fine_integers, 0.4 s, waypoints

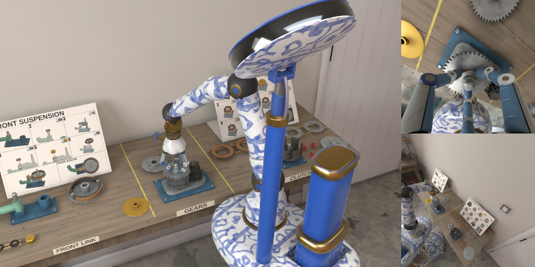R 442 89 105, 1 0 -100, -31 -95 0, 34, tips 0 -22 146, 21 13 146, -25 14 146. Base. Camera -603 923 1162, 61 -56 -56, -69 -72 -2
44211,8911,10473,31013,-4860,109,3401,0,-2210,14556,2105,1311,14590,-2464,1356,14622,0,0,0

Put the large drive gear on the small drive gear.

44211,8911,9273,31009,-4862,132,1960,-100,492,13056,-1670,-421,11891,1545,-639,11823,-27,7,-8
